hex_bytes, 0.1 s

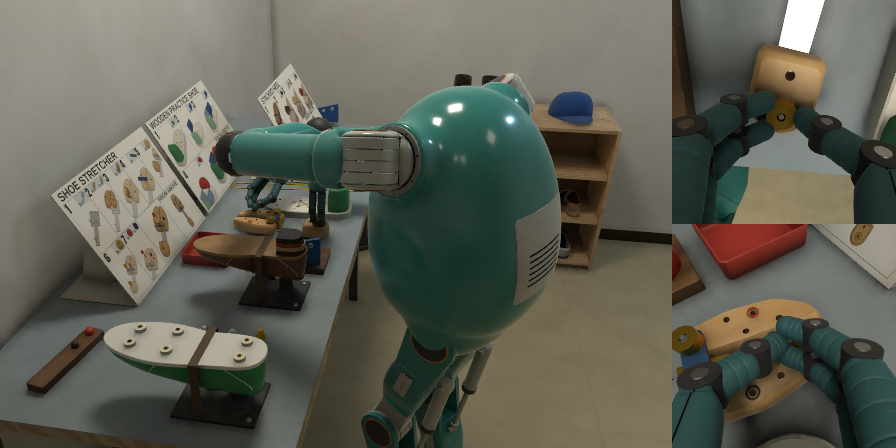R -227 782 1542, -53 60 -60, -75 0 66, 0, tips 0 -5 144, 12 3 146, -12 3 145. L -47 776 1464, -1 100 0, 13 1 99, 12, tips 0 15 145, 12 -14 147, -12 -14 146. Base. Camera 834, 0 48 88, 100 0 0

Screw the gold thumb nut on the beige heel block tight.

800800800800800800FFF8008008008008008008008008007FD7FF8047FC805A7FFF5800800800800800800800800800800800800
